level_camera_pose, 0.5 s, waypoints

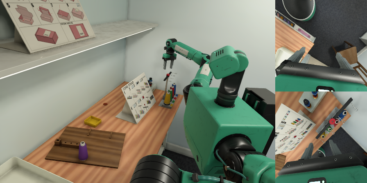R 301 528 1608, 1 100 2, 88 -2 48, 57. L 44 454 195, 0 100 0, 8 0 -100, 110. Base. Camera 881, 4 43 90, 100 -8 0
R575632652501600502588498548057 L511613299500600500508500400110 B500500500

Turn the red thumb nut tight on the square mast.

R573631645501600501588499548060
